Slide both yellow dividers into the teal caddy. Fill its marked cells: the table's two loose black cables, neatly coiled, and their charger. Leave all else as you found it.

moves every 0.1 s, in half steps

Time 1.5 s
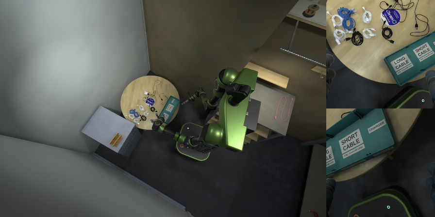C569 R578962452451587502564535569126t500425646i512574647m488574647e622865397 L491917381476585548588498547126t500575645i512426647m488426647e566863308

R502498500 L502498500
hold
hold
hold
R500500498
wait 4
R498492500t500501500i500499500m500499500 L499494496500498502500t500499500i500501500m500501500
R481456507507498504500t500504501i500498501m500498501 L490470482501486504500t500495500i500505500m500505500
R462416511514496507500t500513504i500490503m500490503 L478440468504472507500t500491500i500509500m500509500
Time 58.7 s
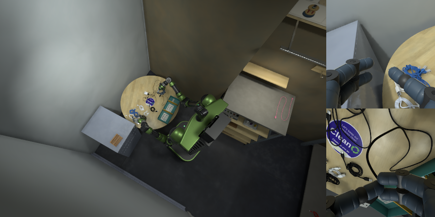C569 R499963475484592463592528529000t500496629i512505630m488505630e577948441 L424942393421536549561539570022t500520645i512481646m488481646e523964326

R504442493457516516500t500503498i500497499m500497499 L494488536476512539500
R503446493457516516500t500501499i500498499m500498499 L496488536474514539500
R503452493456514514500 L499490537474514539500
R503458493456516514500 L502490536474514539500
R502460491456516514500t500502499 L505490538476514539500
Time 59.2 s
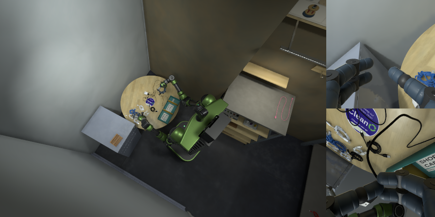C569 R499950473468571437589545505000t500495628i512504630m488504630e580948444 L422939402417520552550569553022t500520645i512481646m488481646e522964328

R503470493466512512500 L507488537476514537500
R503482495480506509500 L509490537474516537500i500499500
L511490538474516537500
L514492540474516537500
L516492539473516535500
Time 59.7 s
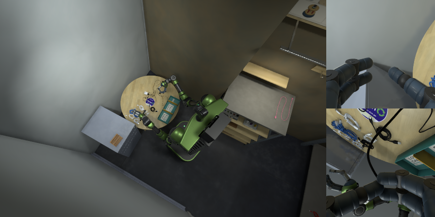C569 R499946472461559429586550493000t500495629i512504630m488504630e583950443 L424937409419509558535587535022t500520645i512481647m488481646e523964330

Rt500503499 L517492539473518535500
Rm500498499 L519492539473518535500
Ri500498499 L522494540473518535500
L524496540473518535500
Rt500502499 L524498540473518535500
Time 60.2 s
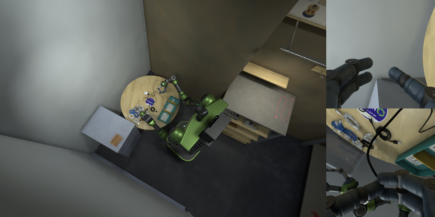C569 R499946472461559429586550493000t500496629i512504630m488504630e583950443 L428936419427501568512599512022t500520645i512480647m488481646e523964332

L526500539471518536500
L528500539471518536500
L530500538471518534500
L530502538473518533500
L532504538473518533500
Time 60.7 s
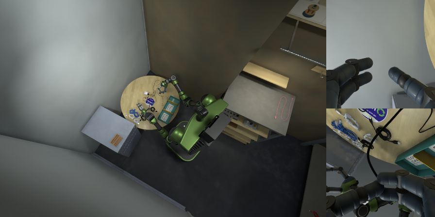C569 R499946472461559429586550493000t500496629i512504630m488504630e583950443 L434936428437498577487599491022t500520645i512480647m488481646e524963333

L532506538473520533500t500501500m500499500
L533506535471520534500
L533508533471518534500
L535508533471518534500
L535510533471518534500
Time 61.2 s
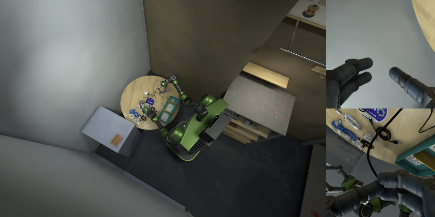C569 R499946472461559429586550493000t500496629i512504630m488504630e583950443 L440937435447501585464590477023t500521645i512480647m488480646e525963334

L536510532470520532500
L536512531470518532500
L536514529470518532500
L535514527471518534500
L535514527471518534500
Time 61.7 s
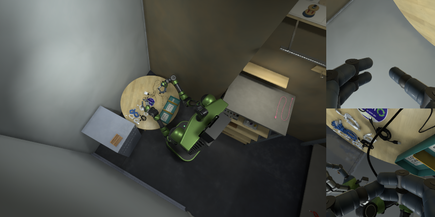C569 R499946472461559429586550493000t500496629i512504630m488504630e583950443 L448941443459509591438570465023t500521645i512480647m488480646e526963336

L535514525471518534500
L535516525471518534500
L534516523470518532500
L527514518477514524500
hold
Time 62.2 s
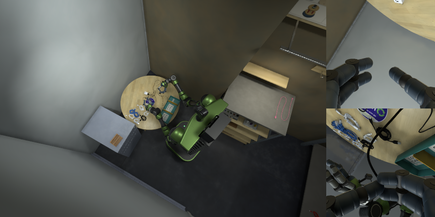C569 R499946472461559429586550493000t500496629i512504630m488504630e583950443 L456944448467520592420545461023t500521645i512480647m488480646e527963336

L507502503495502505500
L501498498499500502500
hold
hold
L512504505490506511500
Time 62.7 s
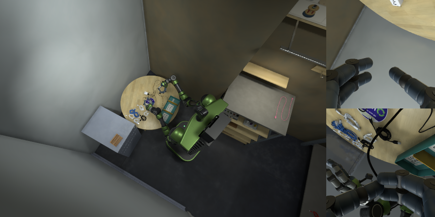C569 R499946472461559429586550493000t500496629i512504630m488504630e583950443 L456945448468522592418542461023t500521645i512480647m488480646e527963336

L522510513480510521500
L531516517472516531500
L533518519471516534500
L532518515471516534500
L532518515471516534500
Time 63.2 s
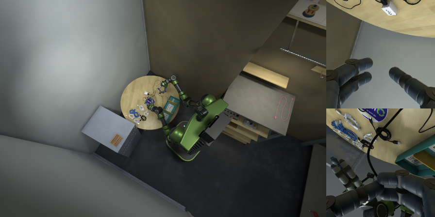C569 R499946472461559429586550493000t500496629i512504630m488504630e583950443 L461948451471531591409522463023t500521645i512480647m488480646e528963337

L530516513471516534500
L530516513469516534500
L529516512471514534500
L529516512471514534500
L529514510471514534500
